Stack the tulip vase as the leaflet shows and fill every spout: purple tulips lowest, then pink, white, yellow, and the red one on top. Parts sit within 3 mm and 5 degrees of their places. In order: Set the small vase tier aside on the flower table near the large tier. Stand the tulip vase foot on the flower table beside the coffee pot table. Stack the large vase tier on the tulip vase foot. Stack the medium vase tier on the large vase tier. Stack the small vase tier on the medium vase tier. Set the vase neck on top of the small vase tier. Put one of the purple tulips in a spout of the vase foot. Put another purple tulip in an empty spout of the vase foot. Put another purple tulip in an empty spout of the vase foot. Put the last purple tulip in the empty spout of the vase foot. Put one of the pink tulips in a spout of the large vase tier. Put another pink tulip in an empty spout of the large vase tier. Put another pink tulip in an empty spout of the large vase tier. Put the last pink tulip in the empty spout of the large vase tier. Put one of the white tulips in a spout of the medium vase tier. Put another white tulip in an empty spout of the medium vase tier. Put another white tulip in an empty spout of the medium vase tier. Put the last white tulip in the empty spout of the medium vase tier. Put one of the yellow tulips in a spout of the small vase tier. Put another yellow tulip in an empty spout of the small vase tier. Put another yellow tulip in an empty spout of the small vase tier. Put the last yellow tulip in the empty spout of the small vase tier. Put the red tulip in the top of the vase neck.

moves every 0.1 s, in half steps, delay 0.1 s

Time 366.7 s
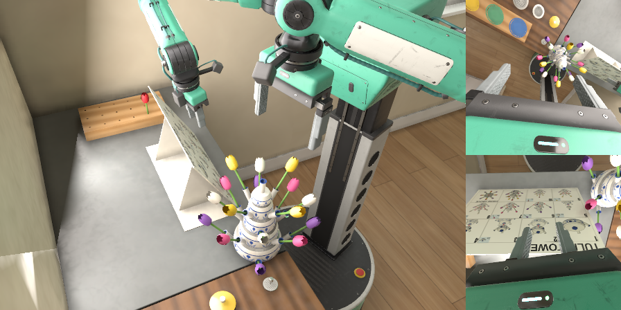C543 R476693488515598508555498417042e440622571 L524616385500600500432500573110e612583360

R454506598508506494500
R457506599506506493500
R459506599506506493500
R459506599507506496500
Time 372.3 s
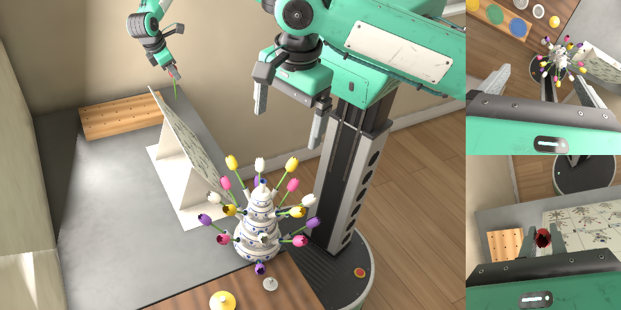C543 R458692543536591521543504410023e470619618 L524616385500600500432500573110e611583360

R546466406
R542468405498498500500
R542470403499498498500e434494418
R544472406499498498500e435490410
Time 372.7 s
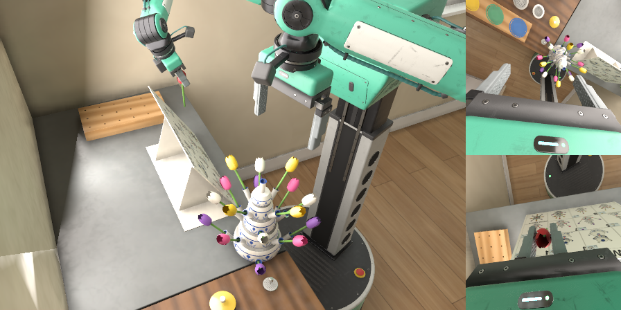C543 R467685523536591521544503410023e458620606 L524616385500600500432500573110e611583360

R546472406498498500500e443490406
R551472408498498500500e447494403
R555472410498498500500e454492400
R558474413498498500500e459490397
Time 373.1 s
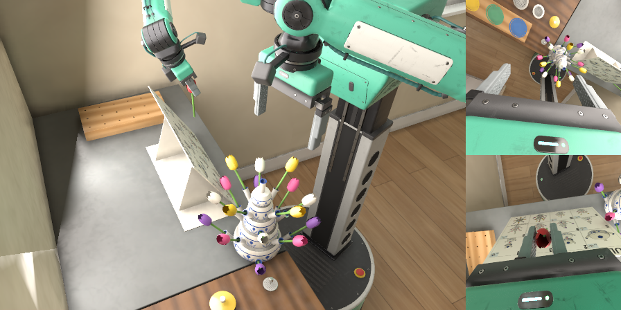C543 R476680503536591521546502411023e446618586 L524616385500600500432500573110e612583360

R560474416
R562472414498498500500
R565474417
R565474417498498500500e485488385
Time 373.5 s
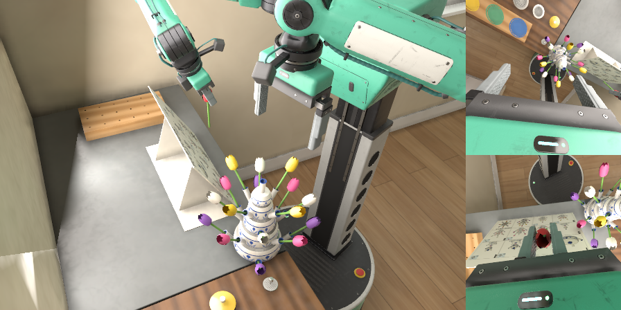C543 R489674484535591521547502412023e438616563 L524616385500600500432500573110e612583360

R567476420e493482383
R567478418498498500500e500488383
R565482417e508490383
R562486414498498500500
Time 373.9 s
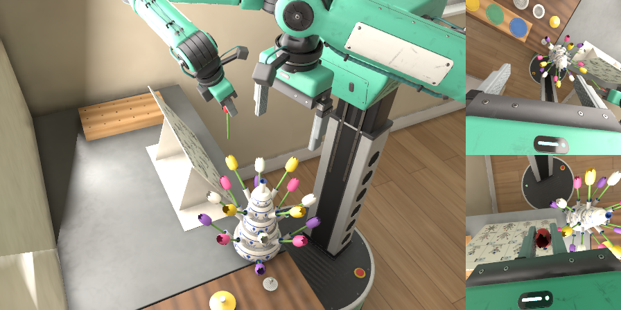C543 R503670466535591521549501413023e437613538 L524616385500600500432500573110e612583360

R560490414
R559494411e527502389
R557498411498500500500e531498396
R550500420e535502406
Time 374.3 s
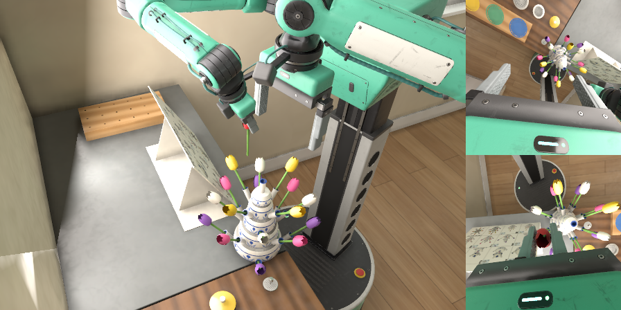C543 R516668447535591521550501413023e441612514 L524616384500600500432500573110e612583360

R541502432e533502424
R529502449498500500500
R518500467
R508498485
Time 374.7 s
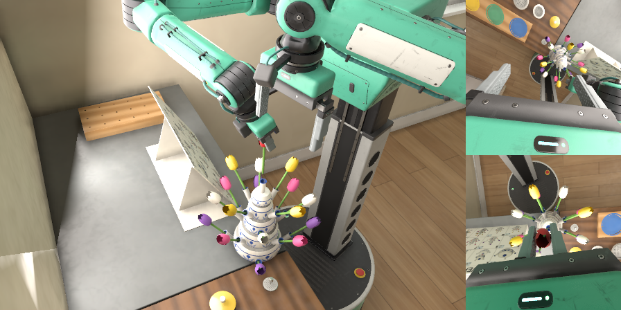C543 R524669433535591521550500413023e448612497 L525616384500600500432500573110e612583360

hold
hold
hold
hold
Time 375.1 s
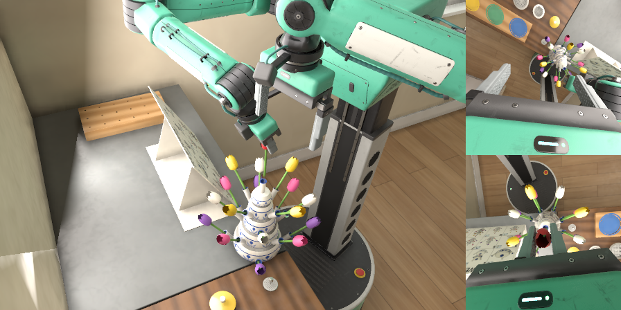C543 R525669432535591520550500413023e449612495 L525616384500600500432500573110e612583360

hold
R501500504
R499500506
hold
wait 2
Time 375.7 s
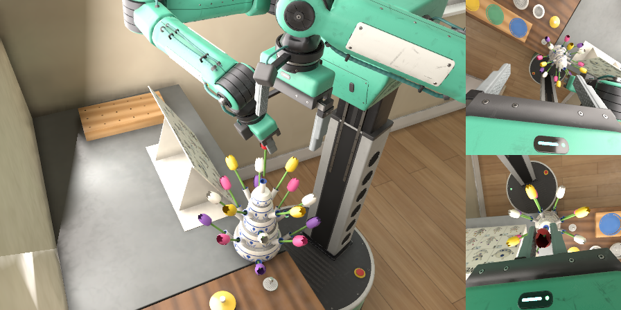C543 R524669432535591520550500413023e449612496 L525616384500600500432500573110e612583360

R501510504
R501520506500500502500
R501526506
R501526504
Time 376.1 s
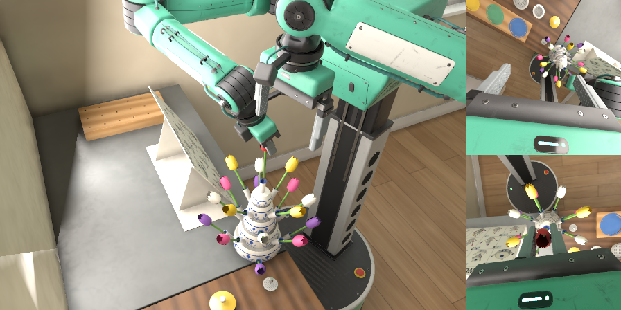C543 R524671433535591520550500413023e449614496 L525616384500600500432500573110e612583360

R501528504
R501528502
R501526502e500510498
R500526502
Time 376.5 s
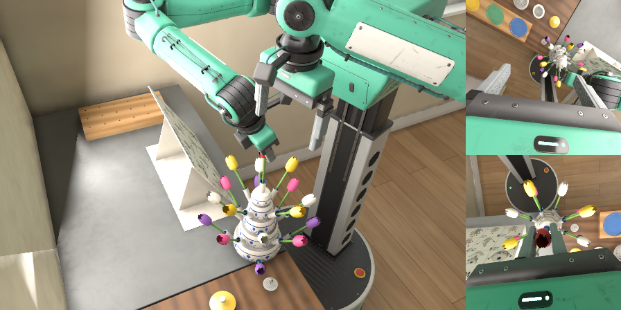C543 R524677433535592520550500413023e449617496 L525616384500600500432500573110e612583360

R500526502
R501524504
R501514504
hold
